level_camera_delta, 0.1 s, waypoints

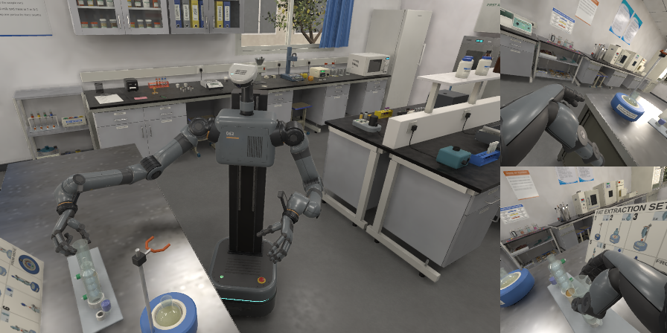R -565 735 797, 69 64 -32, -42 0 -91, 39, tips 17 19 124, 26 75 125, 6 74 124, -14 42 57. L 77 768 858, -81 51 -28, -32 1 95, 96, tips 17 13 122, 29 -106 124, 6 -107 125, -18 -107 121. Base. Camera 887, 1 46 89, 100 -3 0

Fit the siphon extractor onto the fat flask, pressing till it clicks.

R500450500500500499485t504536489i498481496m500483495r500499500 L500499500
